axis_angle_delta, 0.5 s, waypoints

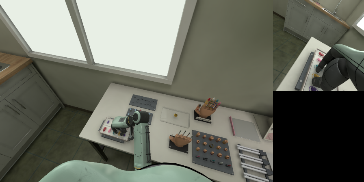R 265 361 46, -12 1 -99, -32 94 5, 7, tips 19 38 149, 21 74 151, 8 53 87, -13 49 77. Base. Head 41 49. Camera 89 52 847, 50 44 -75, 66 -75 0

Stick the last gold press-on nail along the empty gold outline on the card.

position: 0.1 0.1 0.4; gripper: 0.5; thumb: 0.0 0.2 0.0; index: 0.0 -0.3 0.0; middle: 0.0 0.0 0.2; ring: 0.0 0.0 0.3
base: 0.0 0.0 0.0
head: -0.1 0.0
